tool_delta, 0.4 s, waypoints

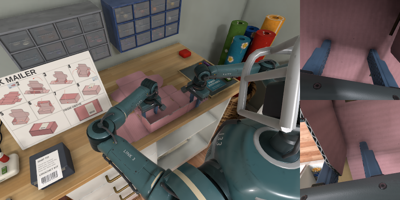R 221 675 597, -1 100 0, -57 -1 82, 32. L -25 691 533, -2 100 3, -84 0 -54, 60. Base. Camera 706, -3 73 68, 100 4 0

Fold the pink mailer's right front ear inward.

R530553502500500450499 L501500517499500500501 B500500500
